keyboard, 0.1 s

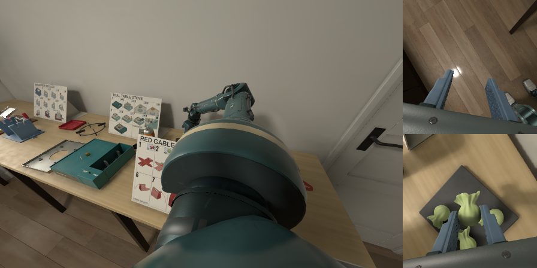R -89 497 703, -33 92 20, 59 3 81, 33. L -483 469 -213, -30 92 26, 87 15 47, 50. Base. Head -74 35. Camera 587, 0 58 81, 100 0 0

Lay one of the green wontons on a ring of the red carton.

R> d10 r3 s5 k1 e4 l1 x1
